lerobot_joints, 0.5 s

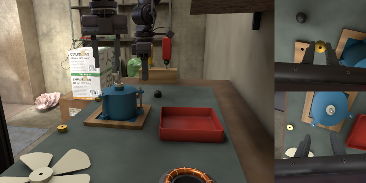R joints 88 20 -107 94 -72 -4 52, 447 -51 1039, 0 0 -100, 92 38 0, 42. L joints 66 30 -88 74 -74 -18 138, 511 155 959, 0 0 -100, 12 -99 0, 22. Torso joints 931. Base. Camera 656 -604 1131, -22 93 -29, 98 22 -3
{"right_j1.pos": 87.6, "right_j2.pos": 20.0, "right_j3.pos": -107.2, "right_j4.pos": 94.4, "right_j5.pos": -72.2, "right_j6.pos": -3.9, "right_j7.pos": 51.7, "right_grip.pos": 38, "left_j1.pos": 65.8, "left_j2.pos": 29.9, "left_j3.pos": -87.6, "left_j4.pos": 74.3, "left_j5.pos": -74.1, "left_j6.pos": -17.5, "left_j7.pos": 138.2, "left_grip.pos": 20, "t1.pos": 930.5, "forward.pos": 0.0, "left.pos": 0.0, "turn_left.pos": 0.0}

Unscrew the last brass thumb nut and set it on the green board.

{"right_j1.pos": 83.5, "right_j2.pos": 8.7, "right_j3.pos": -108.3, "right_j4.pos": 81.6, "right_j5.pos": -69.8, "right_j6.pos": -3.9, "right_j7.pos": 50.9, "right_grip.pos": 38, "left_j1.pos": 61.6, "left_j2.pos": 40.4, "left_j3.pos": -89.4, "left_j4.pos": 72.4, "left_j5.pos": -65.7, "left_j6.pos": -14.7, "left_j7.pos": 123.2, "left_grip.pos": 0, "t1.pos": 930.6, "forward.pos": 0.1, "left.pos": 0.0, "turn_left.pos": 0.0}
